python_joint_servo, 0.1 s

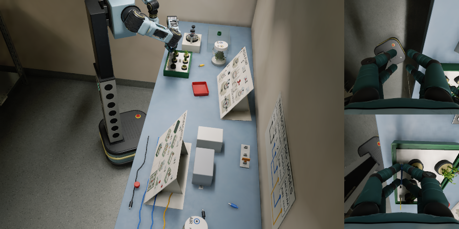R joints 56 4 -87 76 58 -88 101, 402 36 94, -4 -8 -100, 89 -46 1, 0, tips 19 -7 131, 19 8 131, -19 7 131, -19 -8 131. L joints 83 65 -118 126 65 -65 -141, 335 237 129, 0 0 -100, 88 -47 0, 19, tips 19 18 131, 19 -17 131, -19 -17 131, -19 17 131. Torso joints 881. Base. Camera -333 -1799 1425, 27 65 -71, 93 -36 2
right.servo_j([0.984, 0.071, -1.520, 1.333, 1.007, -1.534, 1.761])
right.gripper.move(0.000)
right.move_thumb(0.019, -0.007, 0.131)
right.move_index(0.019, 0.008, 0.131)
right.move_middle(-0.019, 0.007, 0.131)
right.move_ring(-0.019, -0.008, 0.131)
left.servo_j([1.450, 1.142, -2.061, 2.207, 1.139, -1.134, -2.455])
left.gripper.move(0.019)
left.move_thumb(0.019, 0.018, 0.131)
left.move_index(0.019, -0.017, 0.131)
left.move_middle(-0.019, -0.017, 0.131)
left.move_ring(-0.019, 0.017, 0.131)
torso.move(0.881)
base.move(0.000, 0.000, 0.000)

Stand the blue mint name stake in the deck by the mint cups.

right.servo_j([0.976, 0.067, -1.525, 1.320, 1.000, -1.521, 1.755])
right.move_thumb(0.019, -0.004, 0.129)
right.move_index(0.019, 0.001, 0.128)
right.move_middle(-0.019, 0.002, 0.129)
right.move_ring(-0.019, -0.002, 0.128)
left.move_middle(-0.019, -0.018, 0.131)
